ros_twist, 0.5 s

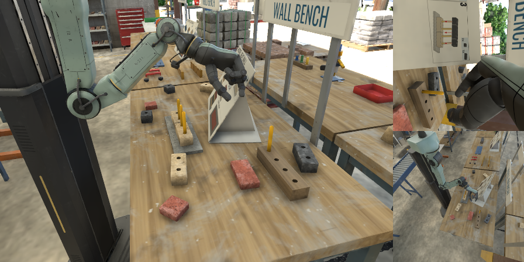R 506 21 1081, 42 -56 -71, 83 55 6, 15, tips 19 32 149, 21 80 150, 8 52 89, -13 48 80. Base. Camera 512 -701 1359, -15 86 -49, 99 15 -4

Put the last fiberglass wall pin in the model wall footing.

twist: {linear: {x: 0.126, y: -0.077, z: -0.065}, angular: {x: -0.07, y: -0.09, z: 0.51}}
gripper: {position: 0.015}
thumb: {thumb_x: 0.000, thumb_y: 0.000, thumb_z: 0.000}
index: {index_x: 0.000, index_y: 0.000, index_z: 0.000}
middle: {middle_x: 0.000, middle_y: 0.000, middle_z: 0.000}
ring: {ring_x: 0.000, ring_y: 0.000, ring_z: 0.000}
cmd_vel: {linear: {x: 0.000, y: 0.000}, angular: {z: 0.000}}
